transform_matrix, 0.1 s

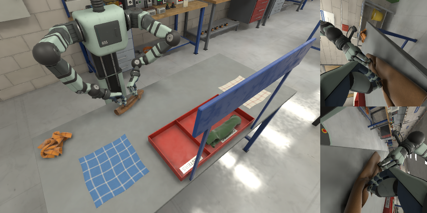R 356 -95 44, 43 18 -88, -27 96 6, 0, tips 12 40 104, 18 51 105, 4 50 105, -11 46 102. L 320 19 48, 46 6 -88, -25 96 -7, 0, tips 12 -32 105, 18 -42 105, 4 -42 105, -11 -38 102. Base. Camera 1086 -309 770, -57 40 -72, 58 82 -1
right matrix: -0.860 -0.275 0.430 0.356 -0.217 0.959 0.180 -0.095 -0.462 0.062 -0.885 0.044; gripper: 0.000; thumb: 0.012 0.040 0.104; index: 0.018 0.051 0.105; middle: 0.004 0.050 0.105; ring: -0.011 0.046 0.102
left matrix: -0.849 -0.254 0.464 0.320 -0.258 0.965 0.056 0.019 -0.461 -0.072 -0.884 0.048; gripper: 0.000; thumb: 0.012 -0.032 0.105; index: 0.018 -0.042 0.105; middle: 0.004 -0.042 0.105; ring: -0.011 -0.038 0.102
base: 0.000 0.000 0.000

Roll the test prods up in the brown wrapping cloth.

right matrix: -0.860 -0.275 0.429 0.348 -0.217 0.959 0.181 -0.098 -0.461 0.063 -0.885 0.039; gripper: 0.001; thumb: 0.016 0.064 0.090; index: 0.017 0.037 0.099; middle: 0.004 0.041 0.101; ring: -0.011 0.046 0.103
left matrix: -0.848 -0.254 0.466 0.313 -0.257 0.965 0.058 0.017 -0.464 -0.071 -0.883 0.043; thumb: 0.016 -0.063 0.089; index: 0.016 -0.024 0.096; middle: 0.004 -0.035 0.101; ring: -0.011 -0.039 0.102
